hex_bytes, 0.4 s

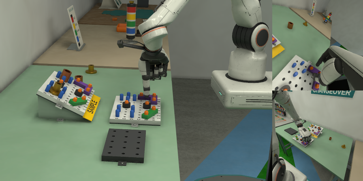R 57 536 1669, 1 100 0, 8 0 100, 16, tips 19 41 177, 22 94 178, 10 63 90, -14 60 81, -31 59 73. Camera 591, 1 31 95, 100 -3 0

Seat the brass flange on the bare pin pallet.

A11AEA6778078047CCDEF80C8068008008008007F78038308027E985A80D7D7860
